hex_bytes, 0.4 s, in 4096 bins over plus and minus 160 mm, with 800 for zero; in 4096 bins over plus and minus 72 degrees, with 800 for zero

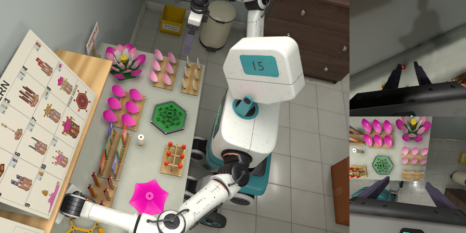R 185 934 901, 0 100 0, 27 0 96, 128. L -316 1179 262, -48 84 25, 47 1 88, 44. Base. Camera 1265, 11 87 48, 99 -12 0

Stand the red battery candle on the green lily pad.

80080080080080080000076071A8F68097527BCA7C800800800
